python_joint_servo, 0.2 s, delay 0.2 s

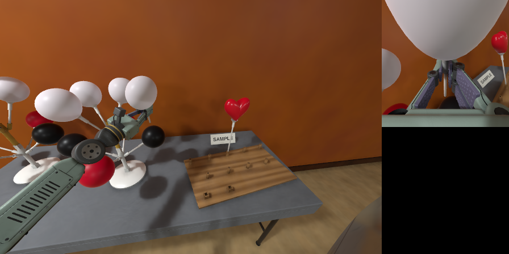R joints -71 88 74 124 52 6 51, 745 -130 430, 54 -82 16, -75 -56 -34, 8. Torso joints 607. Base. Camera 234 -44 639, 74 -42 -52, -50 -87 0
arm.servo_j([-1.239, 1.528, 1.298, 2.160, 0.914, 0.110, 0.883])
arm.gripper.move(0.008)
torso.move(0.607)
base.move(0.000, 0.000, 0.000)

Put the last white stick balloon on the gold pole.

arm.servo_j([-1.349, 1.646, 1.239, 2.017, 0.861, 0.306, 0.823])
arm.gripper.move(0.000)
